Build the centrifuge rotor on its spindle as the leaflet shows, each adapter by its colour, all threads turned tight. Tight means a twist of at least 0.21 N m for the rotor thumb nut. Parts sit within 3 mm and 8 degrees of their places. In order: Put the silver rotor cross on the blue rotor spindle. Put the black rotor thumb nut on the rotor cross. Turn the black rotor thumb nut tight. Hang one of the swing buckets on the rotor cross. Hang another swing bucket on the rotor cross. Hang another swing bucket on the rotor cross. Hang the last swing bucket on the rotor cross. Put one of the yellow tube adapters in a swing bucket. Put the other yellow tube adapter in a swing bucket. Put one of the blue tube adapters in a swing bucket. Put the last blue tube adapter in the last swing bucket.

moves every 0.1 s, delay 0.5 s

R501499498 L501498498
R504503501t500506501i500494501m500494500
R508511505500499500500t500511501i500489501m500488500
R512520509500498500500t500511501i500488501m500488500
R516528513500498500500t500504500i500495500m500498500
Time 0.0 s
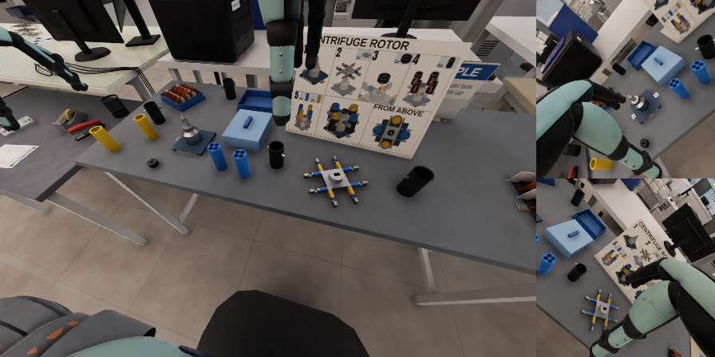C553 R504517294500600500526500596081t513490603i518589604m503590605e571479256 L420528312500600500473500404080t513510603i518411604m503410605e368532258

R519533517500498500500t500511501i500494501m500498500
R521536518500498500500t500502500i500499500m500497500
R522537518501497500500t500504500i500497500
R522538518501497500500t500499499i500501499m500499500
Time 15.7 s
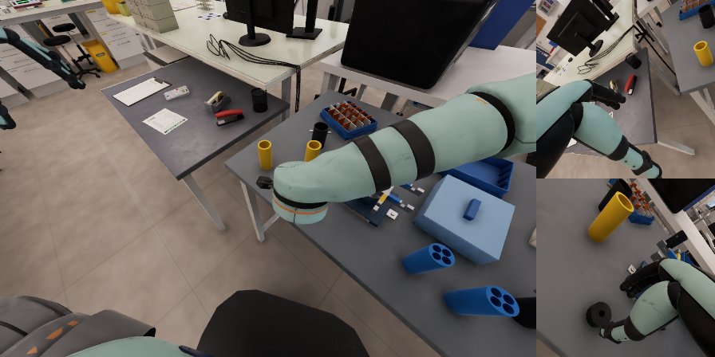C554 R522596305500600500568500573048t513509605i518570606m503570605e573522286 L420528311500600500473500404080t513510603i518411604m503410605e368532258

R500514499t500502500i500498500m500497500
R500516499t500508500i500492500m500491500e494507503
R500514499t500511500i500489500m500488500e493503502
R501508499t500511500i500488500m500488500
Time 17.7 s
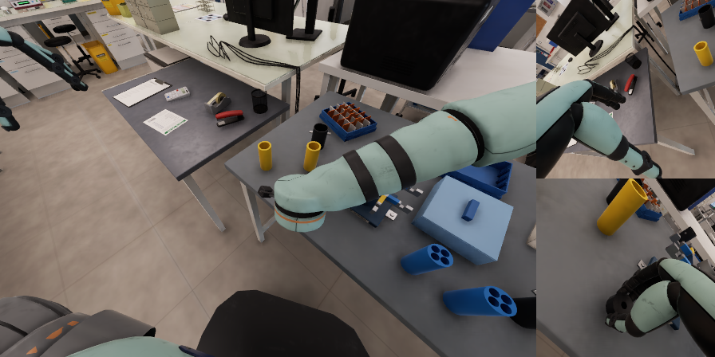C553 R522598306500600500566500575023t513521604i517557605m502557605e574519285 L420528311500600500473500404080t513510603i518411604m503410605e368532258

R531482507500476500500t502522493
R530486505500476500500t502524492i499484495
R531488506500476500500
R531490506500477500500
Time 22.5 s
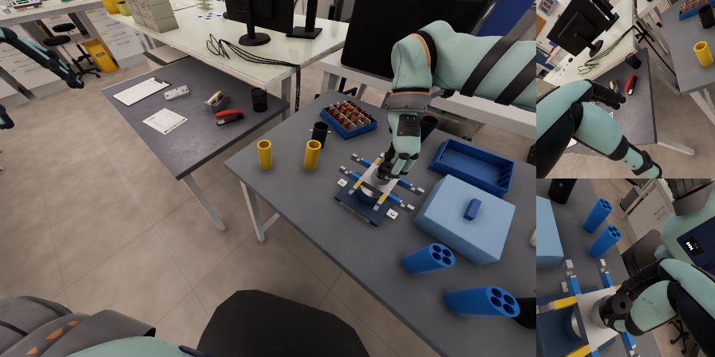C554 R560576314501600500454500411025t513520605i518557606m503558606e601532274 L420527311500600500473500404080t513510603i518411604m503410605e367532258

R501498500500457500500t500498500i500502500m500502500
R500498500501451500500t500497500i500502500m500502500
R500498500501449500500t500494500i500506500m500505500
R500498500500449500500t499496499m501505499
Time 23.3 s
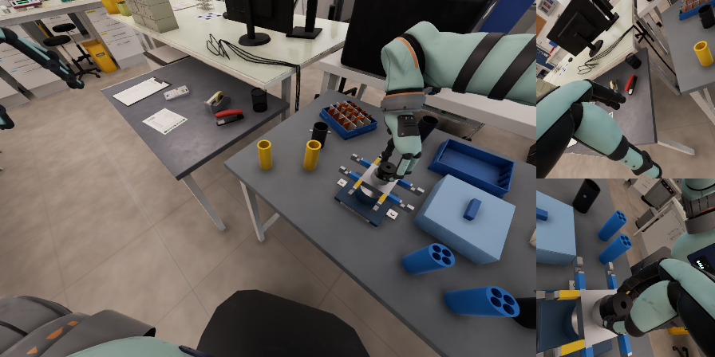C554 R560576315500600500518500402033t514516605i518562606m503562606e592520278 L420527311500600500473500404080t513510603i518411604m503410605e368532258

R499498499501450501500
R499499499501450501500
R499499499500450500500e520495485
R499498498500450500500
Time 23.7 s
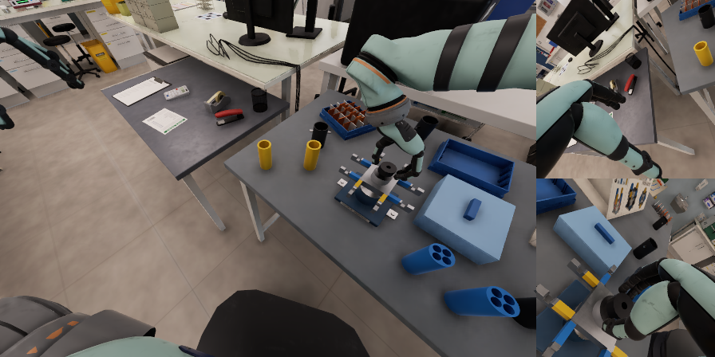C554 R560576315501600500583499444038t513514605i518564605m504564605e585509276 L420527311500600500473500404080t513510603i518411604m503410605e368532258

R500498498500450501500
R500499498500451501500
R500499498500451501500
R500499497500450501500
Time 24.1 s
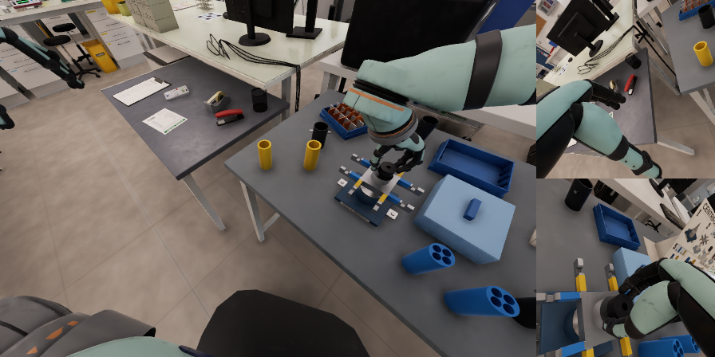C554 R559576315500600500598500518036t513515604i518564605m503564605e591505270 L420528311500600500473500404080t513510603i518411604m503410605e368532258

R501499497500450501500
R502499497500450501500
R502499498500452502500t500502500i500498500m500497500
R502498499500464502500t500504500i500495500m500495500
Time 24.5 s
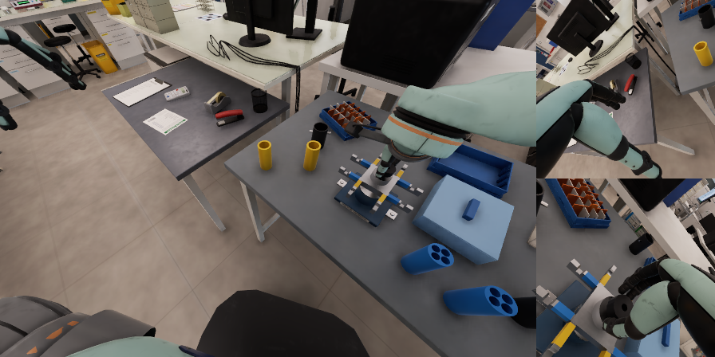C553 R558576315501600499549500587036t513515604i518564605m503564605e605506259 L420528311500600500473500404080t513510603i518411604m503410605e367532258

R502498500500479502500m500495500
R500498500500496501500t500504500i500495500m500495500
R500499500500511501500t500499500i500498500m500498500
R500499500500529500500t501513497i500493498m500496498
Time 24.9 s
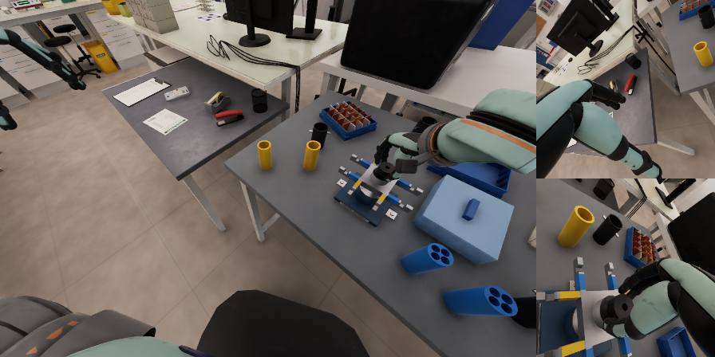C553 R558576314501600500477500597034t513516604i518563605m503562605e617513246 L420528311500600500473500404080t513510603i518411604m503410605e367532258

R500499500500544500500t502527491i499485495m500492497e482487523
R500499500500550500500t504535485i499479492m500488495
R501498500500552500500t504533486
R501498501500552499500t504533486i499478492m501486495
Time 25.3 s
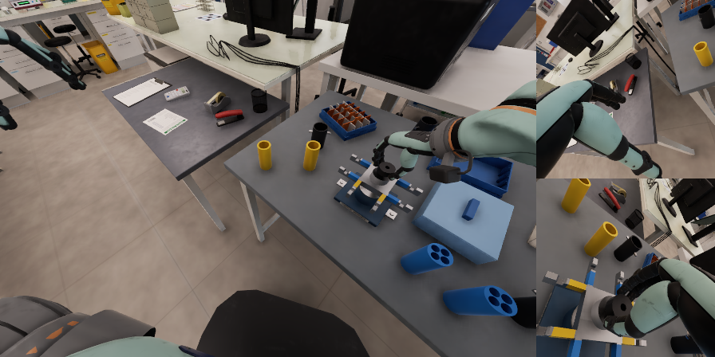C553 R558576315500600500473500596028t513518604i518558605m503558605e619514244 L420528311500600500473500404080t513510603i518411604m503410605e367532258

R502498501500551499500
R502498500500551499500t503531487i499480493
R502498499500552499500t503528489i499484494m501489496
R502498499500552499500t503524491i499487495m500491497
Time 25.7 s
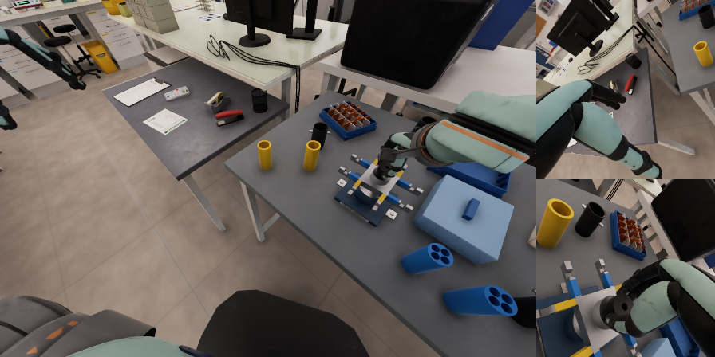C553 R559576315499600500543501590023t513522604i518556604m503558605e609508255 L420528311500600500473500404080t513510603i518411604m503410605e368532258

R501499498500551499500t503521494i499489497m500493498
R501499498500551499500t503518495i499491497
R501498498500552499500t502516495
R501499498500551500500t502515496i499491497
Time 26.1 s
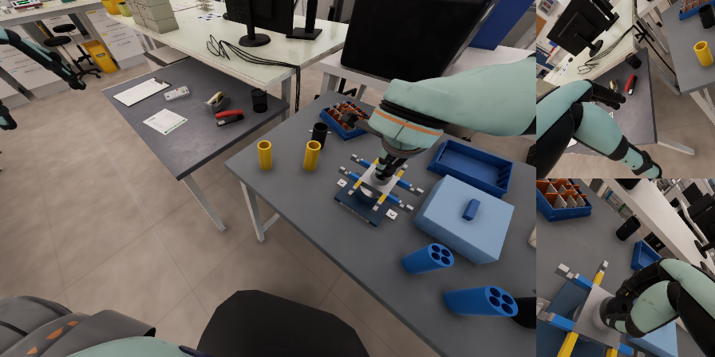C553 R559576316499600500597501525023t512521604i518555605m504558605e594505268 L420528311500600500473500404080t513510603i518411604m503410605e368532258

R501499497500551500500t502514496
R501499497500551500500t502517495i499488496m500491496
R500499498500551500500t502522493i499485495m501490496
R500498498500550500500t502526491i499482494m501488496e519530502
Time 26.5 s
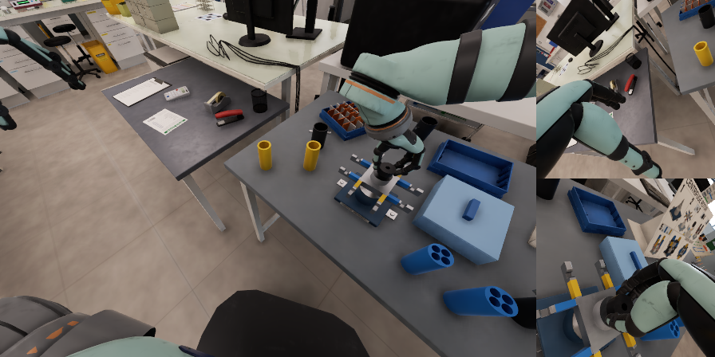C553 R560576315500600500591500458024t513521604i518557605m503559606e586508275 L420528311500600500473500404080t513510603i518411604m503410605e367532258

R499499497500550500500t502529488i499479492m501487495
R499499497500551500500t502530488m500486495
R499499498500549501500t501529488m500487495
R499498498500537501500t501527489i499481493m500488495
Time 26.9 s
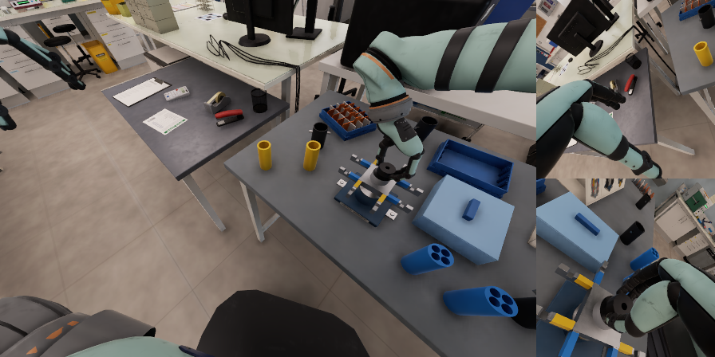C553 R560576315500600500525500403023t514522604i518557605m503559605e588517278 L420528311500600500473500404080t513510603i518411604m503410605e367532258

R499498499500523500500t500525491i500483495m501489496
R499498500500511500500t500522492i500485495m501490496
Rt500520493i500487496m501491497
Rt499518494i499488496
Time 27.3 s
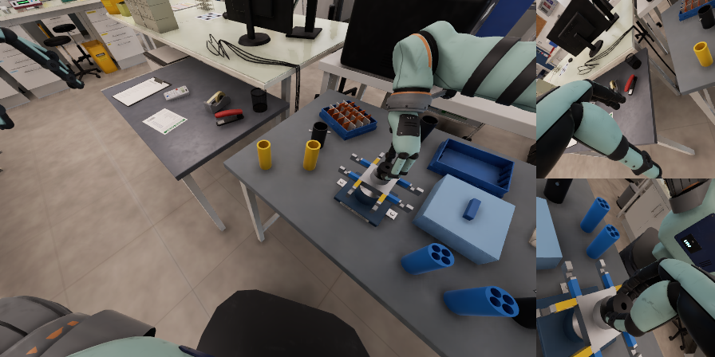C554 R560576314500600500460500408023t515522604i517557605m503558605e601532274 L420527311500600500473500404080t513510603i518411604m503410605e367532258

Rt499517495m500492497
R499499499t499512497i499492498m500494498
R499499499501494500500t500504499i500497499m500498499
R500498500501486500500t501500500i500501500m500501500
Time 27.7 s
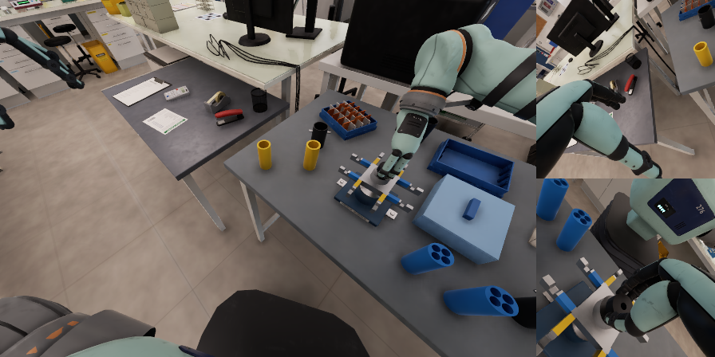C554 R560576314500600499441500419024t514521604i519557605m504558605e605536272 L420527311500600500473500404080t513510603i518411604m503410605e367532258

R500499500500470500500t500499500i500502500m500502500
R500499500500456500500t499498500m500502500
R500498501501450500500t499498500i500502500m500502500
R500498500501448500500t499494500i500505500m500505500
R500498499500448499500t499496500i499505500m500505500
R501498500500449499500i499504500m500503500
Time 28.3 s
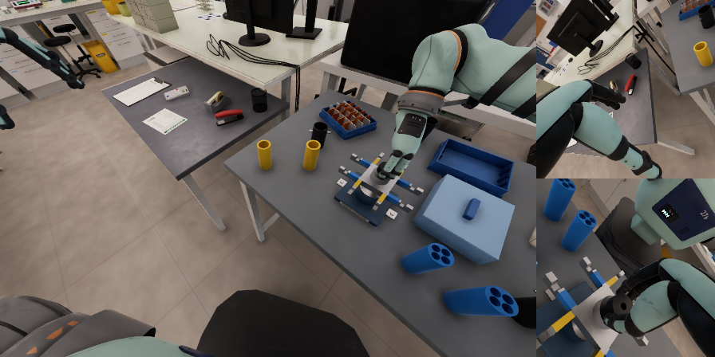C554 R560576314500600500454500411026t515520604i519558605m504559605e601531274 L420527311500600500473500404080t513510603i518411604m503410605e367532258

R501498500500449500500i499501500m500499500
R500498499500449500500t499500500i500499500m500498500
R500498499501449499500
R500498499501449500500i500499500e508488489
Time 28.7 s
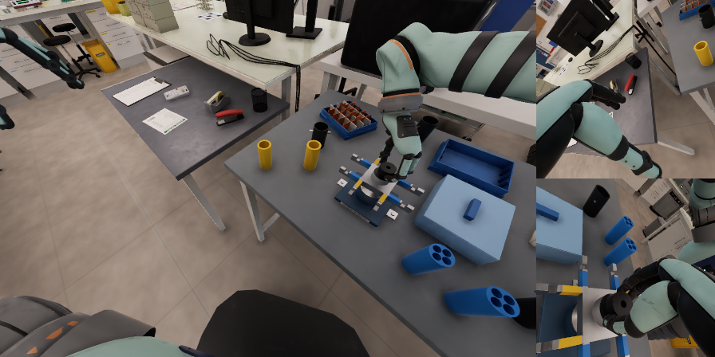C554 R560576315499600500527500404034t514516604i519562605m504563605e589517278 L420527311500600500473500404080t513510603i518411604m503410605e368532258

R500499499500450500500
R499499499500450500500
R499498498500450500500
R499498498500450501500
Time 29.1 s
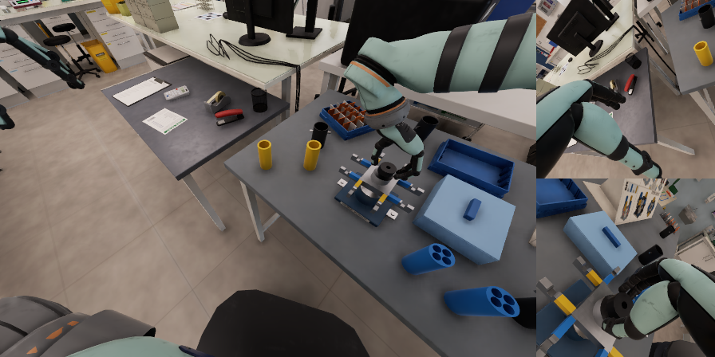C554 R560576315500600500588500452037t513515604i518564605m504564605e586508275 L420527311500600500473500404080t513510603i518411604m503410605e368532258

R500499498500451501500e535507475
R501499497500450501500
R501499497500450501500
R501498498500451501500
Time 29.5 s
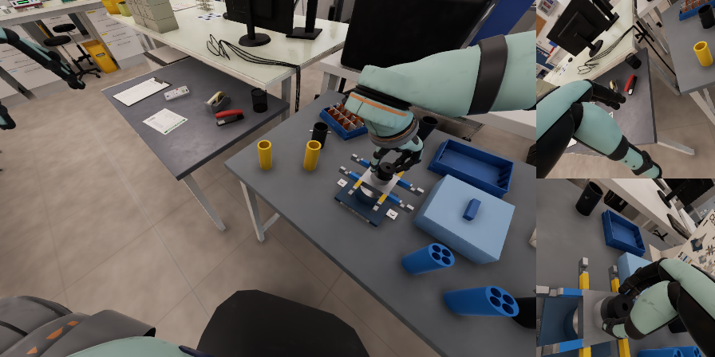C554 R559576315501600500593500537036t513515604i518564605m504563605e594504268 L420528311500600500473500404080t513510603i518411604m503410605e368532258

R501499498500451501500
R501499498500452502500t500503500i500497500m500497500
R502499499500464502500t500505500i500495500m500495500
R502498499500479501500m500495500
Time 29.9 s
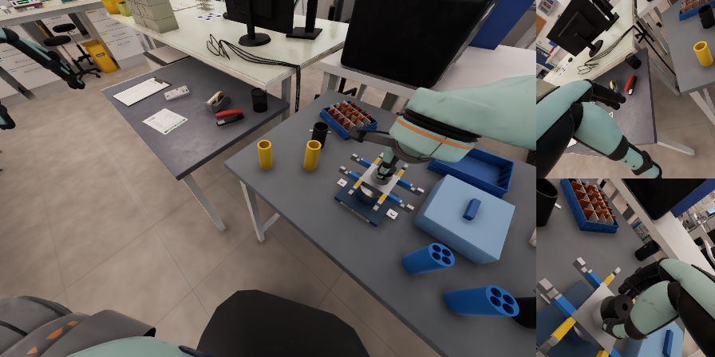C554 R558576315501600499548500588036t513515604i518564605m504563605e609508255 L420527311500600500473500404080t513510603i518411604m503410605e368532258

R501498500500495501500t500504500i500495500m500495500
R500499500500511501500t500505499m500498499
R500499499500529500500t501519495i500489497m500494498e490490512
R500499500500544500500t503532488i499482493m500490496
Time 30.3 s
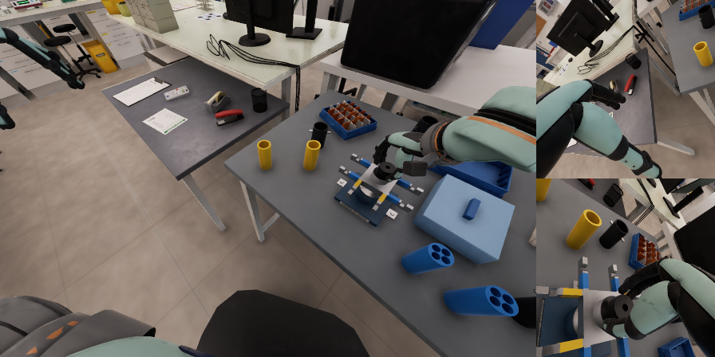C554 R558576314501600500477500597034t513516604i518562605m504562605e618513244 L420527311500600500473500404080t513510603i518411604m503410605e367532258

R501499501500550500500t504534485i499479491m500487495
R501499501500551500500t504534485i499478491m500485494
R502498501500552500500
R503498500500551499500i498481493
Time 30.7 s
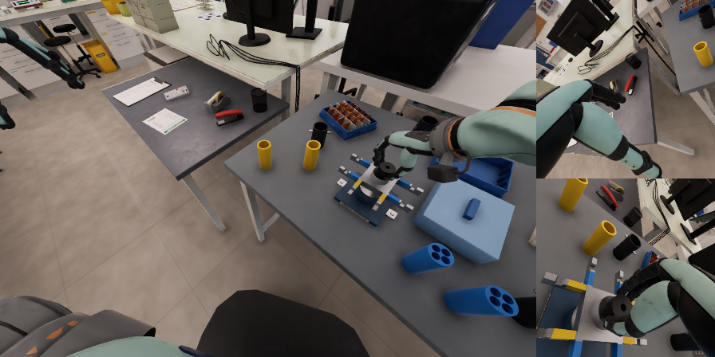C554 R558576314500600500479500598027t512519604i518558605m504559605e617512246 L420527311500600500473500404080t513510603i518411604m503410605e367532258

R503499499500551499500t503528488i495487495m502487495
R502498499500551499500t502524492i495491497m502490497
R502499498500551499500t502519494i497492498m502491498
R502499497500551499500t501516496i498493498m501492498
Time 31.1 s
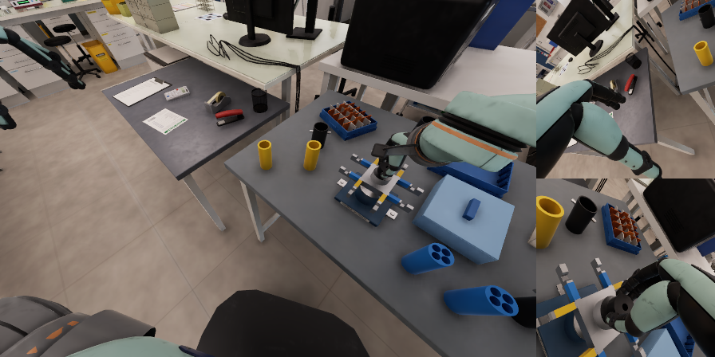C553 R559576315499600500551501586021t513522604i520553604m502558605e605507259 L420528311500600500473500404080t513510603i518411604m503410605e368532258

R502499497500550499500t501513496i499494498m501493497
R502499497500550500500t500510498i498495499m500493498
R501499497500550500500t500509498i499496499m501494498
R501499496500550500500t499510497i498494498m501491497
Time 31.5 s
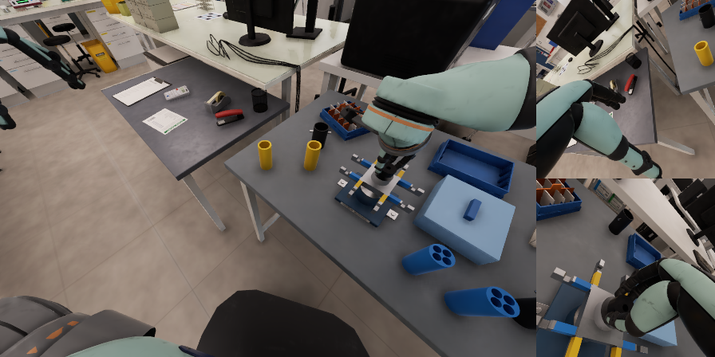C554 R559576315500600500599500514022t513522604i519554605m503559606e591505270 L420528311500600500473500404080t513510603i518411604m503410605e368532258

R500499496500550501500t500514496i499491497m501490497
R499499497500550501500t499516495i498490496e515527503
R499499497500550500500t500521493i498487496m500489496
R499499497500550500500t499523492i498485495m501488495
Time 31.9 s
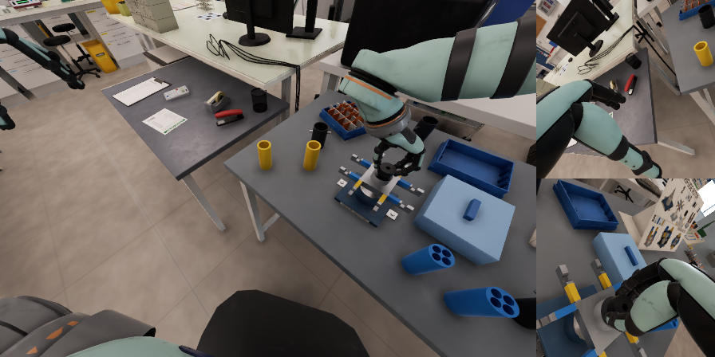C554 R560576315501600500580500440023t514522604i519556605m503559606e585510276 L420527311500600500473500404080t513510603i518411604m503410605e367532258

R498499497501550501500t499524491m501488495
R498499498501548501500i499485495
R498499499500537501500t498523491
R498499500500522501500t498517495i499490497m501491497
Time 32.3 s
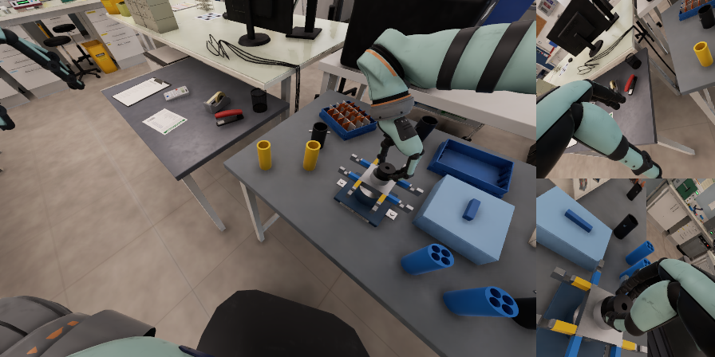C554 R560577315501600500525500403023t515522604i519556605m503559606e591521278 L420528311500600500473500404080t513510603i518411604m503410605e367532258

R498499500501505501500t500506499i499497499m500497499
R498499501501490501500t501500500i500501500m500501500
R498499501501471500500t501499500i500502500
R499499501501456500500t499499500i500502500m500502500
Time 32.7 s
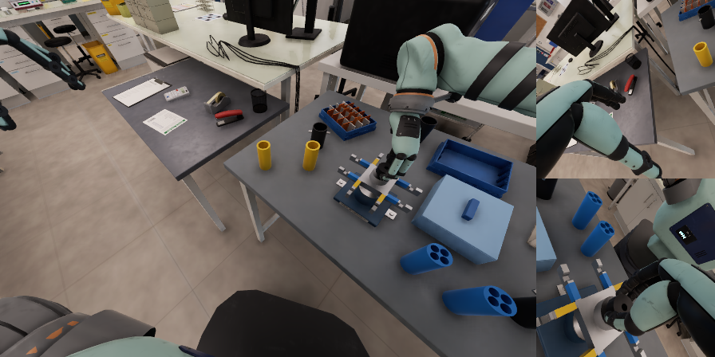C553 R560577314501600499449500414022t515522604i518555605m503558605e603534273 L420527311500600500473500404080t513510603i518411604m503410605e367532258

R499499502501449501500t498498500i499502500m500502500
R500498501501448501500t497495500i499504500m500505500
R501498500501448500500t497495500i499504500m500503500
R502499500501448500500i499504500
